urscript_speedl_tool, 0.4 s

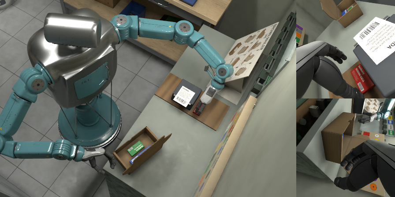R -83 1272 314, 54 59 -60, 78 -7 63, 30, tips 15 24 124, 21 69 126, 4 69 125. L 379 1286 658, 1 100 0, 53 -1 85, 87, tips 15 4 125, 21 -98 125, 5 -98 125. Base. Camera 2209, 7 88 47, 100 -8 0

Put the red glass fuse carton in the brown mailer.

speedl(in_tool([0.000, 0.000, 0.000, 0.00, 0.00, 0.00]), a=5) # right
rq_move(176) # right
set_thumb([0.000, 0.000, 0.000]) # right
set_index([0.000, 0.000, 0.000]) # right
set_middle([0.000, 0.000, 0.000]) # right
speedl(in_tool([0.016, -0.004, 0.103, 0.00, 0.00, -0.04]), a=5) # left
rq_move(24) # left
set_thumb([0.000, 0.000, 0.000]) # left
set_index([0.000, 0.000, 0.000]) # left
set_middle([0.000, 0.000, 0.000]) # left
set_base([0.000, 0.000, 0.000])
